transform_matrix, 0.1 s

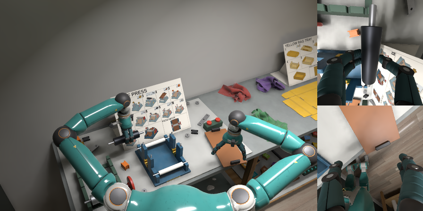R 419 -254 117, 1 0 -100, -14 -99 0, 126, tips 0 -75 146, 12 74 147, -12 74 146. L 489 253 147, -1 0 -100, 88 48 -1, 33, tips 0 25 144, 12 -25 146, -12 -25 146. Base. Camera -531 54 1177, 78 3 -63, 3 -100 0
right matrix: 0.990 -0.138 0.011 0.419 -0.138 -0.990 -0.004 -0.254 0.012 0.002 -1.000 0.117; gripper: 0.126; thumb: 0.000 -0.075 0.146; index: 0.012 0.074 0.147; middle: -0.012 0.074 0.146
left matrix: -0.481 0.877 -0.008 0.489 0.877 0.481 0.003 0.253 0.006 -0.005 -1.000 0.147; gripper: 0.033; thumb: 0.000 0.025 0.144; index: 0.012 -0.025 0.146; middle: -0.012 -0.025 0.146
base: 0.000 0.000 0.000

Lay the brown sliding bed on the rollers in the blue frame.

right matrix: 0.998 -0.068 0.012 0.442 -0.068 -0.998 -0.003 -0.257 0.012 0.002 -1.000 0.115; middle: -0.012 0.074 0.147
left matrix: -0.481 0.877 -0.007 0.486 0.877 0.481 0.003 0.243 0.006 -0.005 -1.000 0.175; gripper: 0.019; thumb: 0.000 -0.002 0.133; index: 0.012 -0.002 0.138; middle: -0.012 -0.002 0.138
